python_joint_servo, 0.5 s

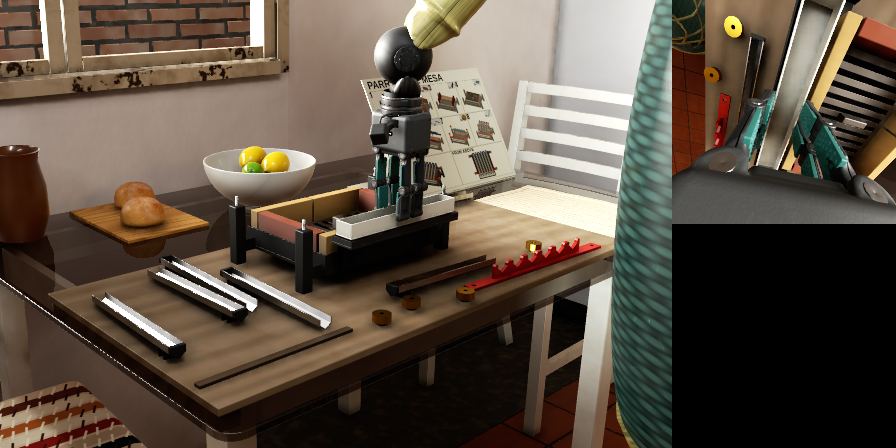R joints 138 29 18 115 -58 -41 -39, 665 -264 157, 0 -1 -100, 99 -12 0, 34. Torso joints 626. Base. Camera -75 756 515, 62 -73 -30, -76 -65 2
arm.servo_j([2.400, 0.511, 0.313, 2.015, -1.012, -0.722, -0.679])
arm.gripper.move(0.034)
torso.move(0.626)
base.move(0.000, 0.000, 0.000)

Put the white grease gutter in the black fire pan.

arm.servo_j([2.386, 0.505, 0.307, 2.013, -1.020, -0.704, -0.673])
arm.gripper.move(0.001)
